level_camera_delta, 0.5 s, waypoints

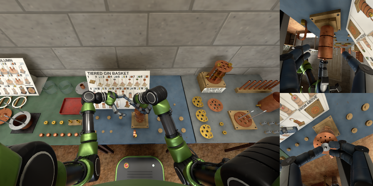R 2 703 316, -3 100 -1, 91 3 -42, 12, tips 0 -16 129, 12 13 131, -12 13 131. L -85 737 349, 81 51 -29, 33 1 94, 85, tips 0 52 146, 12 -50 147, -12 -50 147. Base. Head 0 58. Camera 887, 0 85 53, 100 0 0

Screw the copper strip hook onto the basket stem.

R500500500500500500611t500443516i500559516m500557516 L500500500500500500501t500500500i500500500m500500500 B500500500
